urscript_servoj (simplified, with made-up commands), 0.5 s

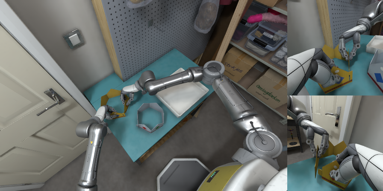R joints 74 50 -76 95 89 -30 31, 721 -44 84, -16 45 -88, 83 54 12, 0, tips 17 42 133, 25 56 135, 7 54 135, -12 51 131. L joints 57 42 -46 92 84 -53 20, 715 55 84, -21 -45 -87, -80 59 -11, 0, tips 17 -42 134, 25 -55 135, 7 -54 135, -11 -52 131. Torso joints 609. Camera 333 143 926, 36 -32 -88, -71 -71 -3
right: servoj([1.2923, 0.8754, -1.3306, 1.6512, 1.5572, -0.5225, 0.5478])
right: rq_move(255)
right: set_thumb([0.017, 0.042, 0.133])
right: set_index([0.025, 0.056, 0.135])
right: set_middle([0.007, 0.054, 0.135])
right: set_ring([-0.012, 0.051, 0.131])
left: servoj([0.9956, 0.7317, -0.8049, 1.6029, 1.4618, -0.9259, 0.3543])
left: rq_move(255)
left: set_thumb([0.017, -0.042, 0.134])
left: set_index([0.025, -0.055, 0.135])
left: set_middle([0.007, -0.054, 0.135])
left: set_ring([-0.011, -0.052, 0.131])
set_torso([0.609])

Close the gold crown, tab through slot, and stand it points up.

right: servoj([1.3018, 0.8718, -1.3545, 1.6861, 1.4704, -0.5065, 0.6572])
right: set_thumb([0.011, 0.061, 0.127])
right: set_index([0.023, 0.046, 0.131])
right: set_middle([0.006, 0.050, 0.133])
right: set_ring([-0.011, 0.048, 0.129])
left: servoj([0.9981, 0.7333, -0.8041, 1.6050, 1.4619, -0.9279, 0.3574])
left: set_thumb([0.018, -0.063, 0.126])
left: set_index([0.022, -0.043, 0.130])
left: set_middle([0.006, -0.049, 0.133])
left: set_ring([-0.011, -0.049, 0.130])
set_torso([0.607])
